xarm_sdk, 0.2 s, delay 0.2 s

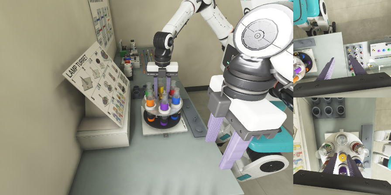R 439 9 152, 0 0 -100, -100 5 0, 40. L 314 368 247, 0 0 -100, -15 99 0, 60. Base. Camera 452 576 547, 9 -81 -58, -100 -7 -5
right.set_servo_cartesian([438.6, 8.6, 151.9, -179.8, 0.0, -92.7])
right.set_gripper_position(267)
left.set_servo_cartesian([313.6, 368.0, 246.8, 179.8, 0.1, -171.3])
left.set_gripper_position(400)
base.move(0.0, 0.0, 0.0)

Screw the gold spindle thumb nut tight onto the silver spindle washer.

right.set_servo_cartesian([438.3, 8.7, 151.8, -179.8, -0.1, -75.2])
left.set_servo_cartesian([313.7, 368.0, 247.0, 179.8, 0.1, -171.3])
base.move(-0.2, 0.1, 0.0)
